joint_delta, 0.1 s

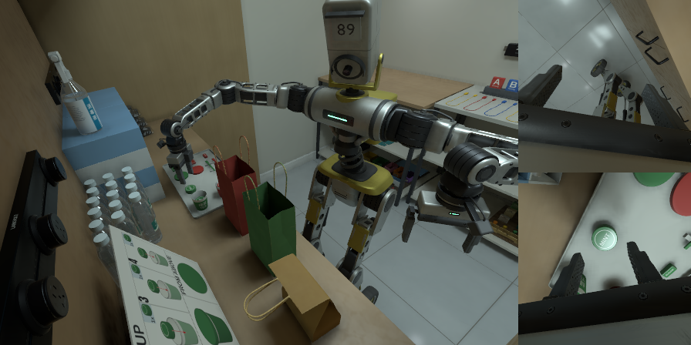R joints 103 57 -112 73 -80 81 -111, 507 -409 981, 0 1 -100, -82 -58 0, 60. L joints 105 95 -86 125 -80 106 -119, 291 396 1072, 0 0 -100, 50 -87 0, 110. Torso joints 446. Base. Camera 818 458 1574, -50 -64 -57, -74 66 -9

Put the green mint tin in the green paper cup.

R491499499500498491500500 B500500500
